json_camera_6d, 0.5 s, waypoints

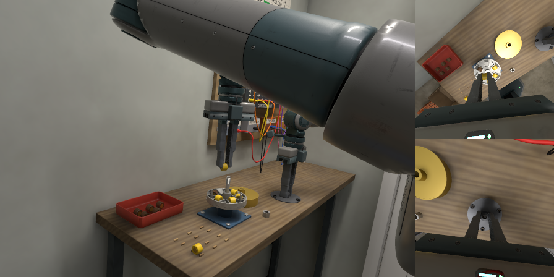R 272 189 982, -10 98 18, 64 -8 76, 24. L 45 65 774, -9 98 17, 92 2 38, 14. Base. Camera 349, 9 -98 -18
{"right": {"position": [0.272, 0.189, 0.982], "rotation": [-0.761, -0.188, 0.621, 0.641, -0.076, 0.764], "gripper": 0.024}, "left": {"position": [0.045, 0.065, 0.774], "rotation": [-0.372, -0.187, 0.909, 0.924, 0.015, 0.381], "gripper": 0.014}, "base": [0.000, 0.000, 0.000]}

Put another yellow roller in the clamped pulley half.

{"right": {"position": [0.271, 0.189, 0.981], "rotation": [-0.761, -0.188, 0.621, 0.641, -0.075, 0.764], "gripper": 0.000}, "left": {"position": [0.043, 0.113, 0.806], "rotation": [-0.338, -0.201, 0.919, 0.936, 0.029, 0.351], "gripper": 0.012}, "base": [0.000, 0.000, 0.000]}
